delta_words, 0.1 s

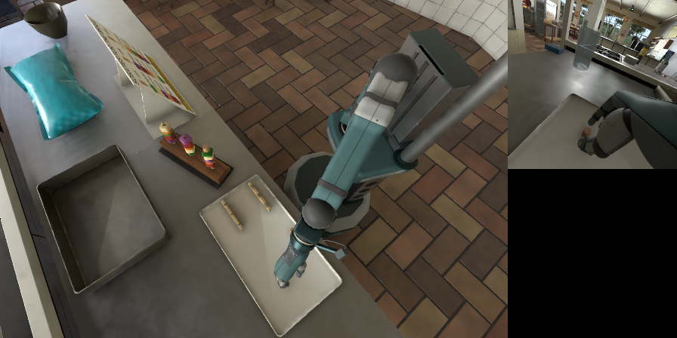R 98 755 31, 19 94 -28, -83 0 -56, 15, tips 15 26 124, 15 68 126, 7 43 74. Camera 810, -1 90 44, 100 1 0

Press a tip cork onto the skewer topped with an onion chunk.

R left 11 down 16 near 7 tipaway 0 open 1t500499500i500500500m500500500
